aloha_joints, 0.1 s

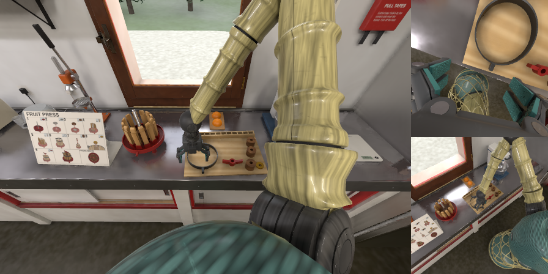R joints 144 35 5 135 99 31 -83, 507 -309 139, 1 0 -100, -58 -82 0, 112. Torso joints 771. Base. Head -40 45. Camera 112 -53 752, 54 -45 -71, -64 -77 0
[2.518, 0.606, 0.093, 2.357, 1.731, 0.549, -1.449, 1.00, 0.771, 0.000, 0.000, 0.000, -0.698, 0.785]

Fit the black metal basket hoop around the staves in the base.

[2.513, 0.611, 0.010, 2.390, 1.619, 0.498, -1.358, 1.00, 0.771, 0.000, 0.000, 0.000, -0.696, 0.785]
